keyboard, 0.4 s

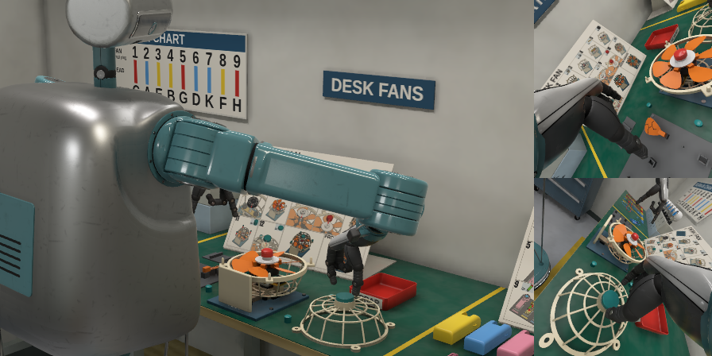R 163 581 1510, 0 100 0, -55 0 83, 36, tips 15 11 125, 15 82 126, 6 44 74. L -126 525 1810, 0 100 0, -93 0 -38, 71, tips 15 12 123, 15 -105 124, 6 -43 75. Base. Camera 1478, 0 23 97, 100 -1 0

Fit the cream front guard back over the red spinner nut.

R> d2 f29 s3 x1
